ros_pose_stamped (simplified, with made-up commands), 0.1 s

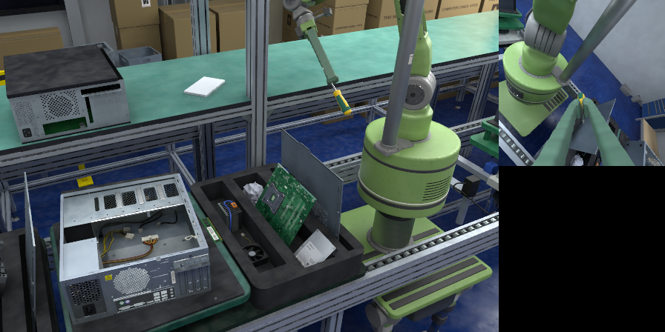R 198 277 1251, -75 -5 -66, -57 55 61, 4. Camera -1045 1199 1846, 76 -37 -53, -44 -90 0
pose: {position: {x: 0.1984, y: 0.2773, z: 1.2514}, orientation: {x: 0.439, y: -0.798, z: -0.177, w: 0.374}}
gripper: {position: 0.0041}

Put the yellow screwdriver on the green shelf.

pose: {position: {x: 0.2427, y: 0.2440, z: 1.2601}, orientation: {x: 0.480, y: -0.791, z: -0.125, w: 0.357}}
gripper: {position: 0.0000}
